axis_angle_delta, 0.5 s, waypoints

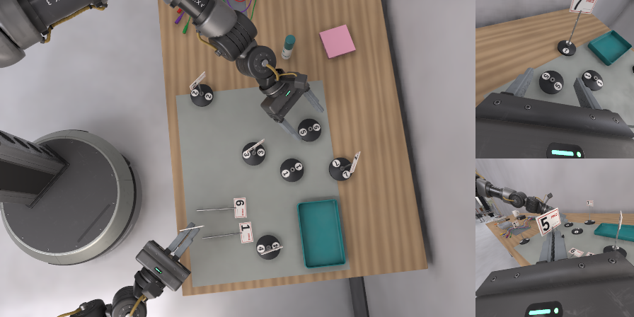R 555 285 138, 0 100 0, 100 0 0, 3. L 602 658 53, 82 -1 -57, 0 -100 0, 80. Camera 623 359 1037, -10 12 -99, 78 63 0

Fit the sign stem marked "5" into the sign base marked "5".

right position: 0.0 0.0 0.0; rotation: -0.50 0.86 -0.13 0.1; gripper: 0.0
left position: 1.3 0.1 -3.1; rotation: 0.75 0.66 0.00 0.5; gripper: 7.6
